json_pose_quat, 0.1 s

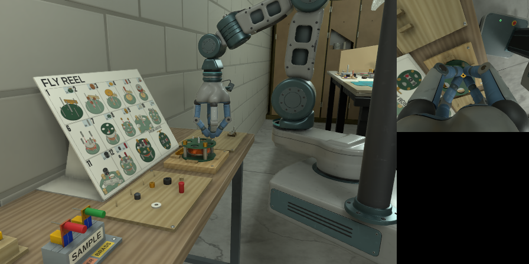R 437 107 86, 0 0 -100, -81 58 0, 8, tips 0 -12 157, 14 0 157, 0 15 156, -14 0 157. Base. Camera -233 713 317, 75 -62 -25, -64 -77 -1
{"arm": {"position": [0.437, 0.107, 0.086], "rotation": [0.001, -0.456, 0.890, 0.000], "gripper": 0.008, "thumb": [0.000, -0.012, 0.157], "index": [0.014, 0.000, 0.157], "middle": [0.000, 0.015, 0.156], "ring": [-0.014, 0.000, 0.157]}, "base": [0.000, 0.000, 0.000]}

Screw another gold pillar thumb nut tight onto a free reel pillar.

{"arm": {"position": [0.437, 0.106, 0.080], "gripper": 0.000, "thumb": [0.000, -0.006, 0.153], "index": [0.003, 0.000, 0.151], "middle": [0.000, 0.005, 0.152], "ring": [-0.003, 0.000, 0.152]}}
